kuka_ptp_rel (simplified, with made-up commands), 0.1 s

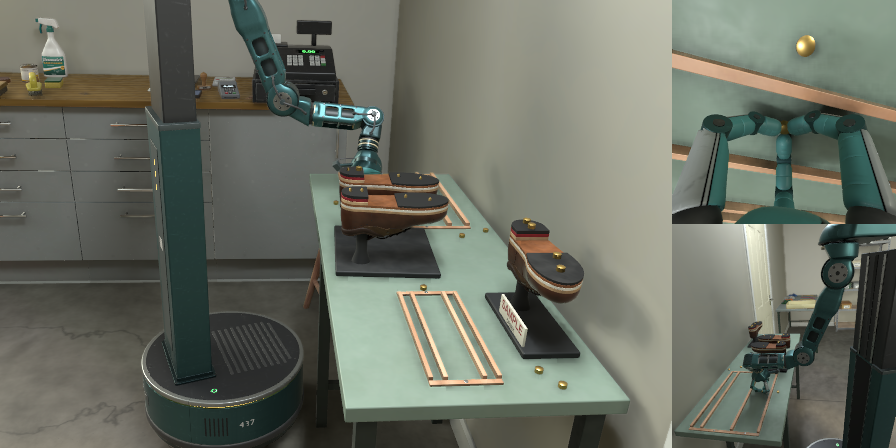R joints 22 14 71 -39 -94 -78, 389 -201 4, 0 0 -100, 57 82 0, 10, tips 0 -13 137, 12 7 137, -11 7 137. Torso joints 778. Base. Camera -408 -1746 657, 38 84 -39, 91 -40 3

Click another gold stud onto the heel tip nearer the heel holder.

PTP_REL {A1 0.01, A2 -0.14, A3 0.35, A4 -0.01, A5 -0.14, A6 -0.13}
GRIP(0.0)
SET_thumb({thumb_x 0.0, thumb_y 1.6, thumb_z -0.9})
SET_index({index_x -1.7, index_y -1.1, index_z -1.5})
SET_middle({middle_x 1.6, middle_y -1.6, middle_z -1.6})
